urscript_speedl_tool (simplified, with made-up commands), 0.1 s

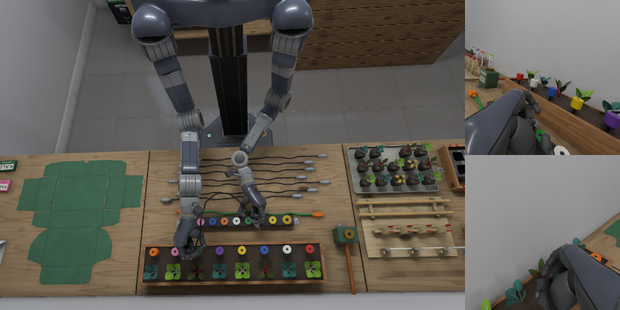R -162 973 39, 47 66 -58, -78 0 -63, 0, tips 17 37 107, 19 56 107, 7 44 74, -10 40 66, -21 39 60. L 5 1083 159, -27 49 -83, -83 33 46, 24, tips 16 -20 106, 17 -74 108, 6 -44 74, -10 -40 66, -21 -39 59. Base. Camera 1143, -5 93 37, 100 5 0

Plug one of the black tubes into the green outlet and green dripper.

right: speedl(in_tool([0.076, -0.064, -0.061, 0.03, 0.03, -0.01]), a=5)
right: rq_move(254)
right: set_thumb([0.000, 0.000, 0.000])
right: set_index([0.000, 0.000, 0.000])
right: set_middle([0.000, 0.000, 0.000])
right: set_ring([0.000, 0.000, 0.000])
right: set_little([0.000, 0.000, 0.000])
left: speedl(in_tool([0.000, 0.000, 0.000, 0.00, 0.00, 0.00]), a=5)
left: rq_move(192)
left: set_thumb([0.000, 0.000, 0.000])
left: set_index([0.000, 0.000, 0.000])
left: set_middle([0.000, 0.000, 0.000])
left: set_ring([0.000, 0.000, 0.000])
left: set_little([0.000, 0.000, 0.000])
set_base([0.000, 0.000, 0.00])
